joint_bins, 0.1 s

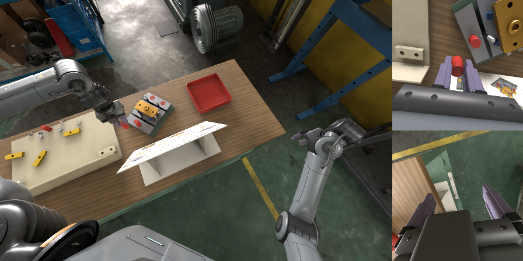R joints 25 12 -1 87 28 -115 17, 542 -360 126, 0 0 -100, -74 -67 0, 94. L joints 71 83 -83 116 -80 -7 -13, 353 445 152, 0 0 -100, 71 -71 0, 25. Torso joints 569. Base. Camera 212 20 776, 34 13 -93, 37 -93 0

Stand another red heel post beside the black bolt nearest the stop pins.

128 128 128 128 128 127 128 255 142 115 115 115 127 130 129 0 127 128 128 128
